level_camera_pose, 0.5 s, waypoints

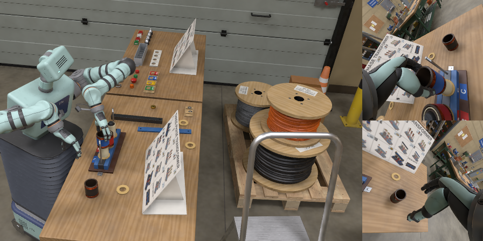R -396 1032 1198, 0 100 0, 87 0 -49, 68, tips 13 -1 105, 18 79 106, 3 80 105. L -306 1099 1403, 0 100 0, -65 0 76, 51, tips 13 -9 105, 17 -73 106, 3 -72 106. Base. Camera 2085, 3 58 82, 100 -6 0
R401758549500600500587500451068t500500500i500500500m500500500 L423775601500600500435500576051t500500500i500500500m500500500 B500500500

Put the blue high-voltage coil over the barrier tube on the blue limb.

R401758550500600500587500451068 L424789601500600500435500576037t501483498i499509500m500508499
